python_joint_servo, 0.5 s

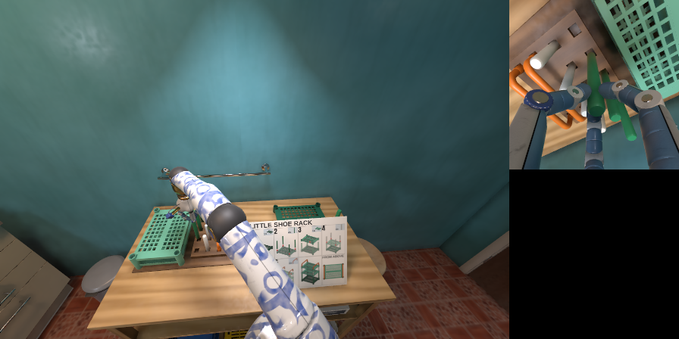R joints -37 60 -1 42 0 75 10, 577 389 195, 4 3 -100, 89 45 5, 12, tips 0 -12 145, 12 7 146, -13 8 146. Torso joints 583. Base. Camera 29 144 826, 82 -7 -56, -8 -100 0
arm.servo_j([-0.653, 1.052, -0.016, 0.730, 0.008, 1.308, 0.174])
arm.gripper.move(0.012)
arm.move_thumb(0.000, -0.012, 0.145)
arm.move_index(0.012, 0.007, 0.146)
arm.move_middle(-0.013, 0.008, 0.146)
torso.move(0.583)
base.move(0.000, 0.000, 0.000)

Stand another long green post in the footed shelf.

arm.servo_j([-0.677, 0.984, -0.037, 0.662, 0.024, 1.451, 0.325])
arm.gripper.move(0.013)
arm.move_thumb(0.000, 0.009, 0.132)
arm.move_index(-0.015, -0.008, 0.125)
arm.move_middle(0.015, -0.009, 0.125)
